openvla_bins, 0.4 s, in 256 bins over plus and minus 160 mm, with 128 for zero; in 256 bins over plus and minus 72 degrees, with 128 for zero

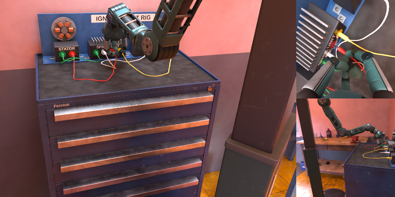R -143 -196 1234, -7 66 75, 33 72 -61, 14, tips 0 29 104, 7 4 149, -7 4 149. Base. Camera 1418, 5 -88 -47

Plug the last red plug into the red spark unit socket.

128 128 128 128 128 128 20 128 128 129 128 129 129 127 128 129 128 128 128
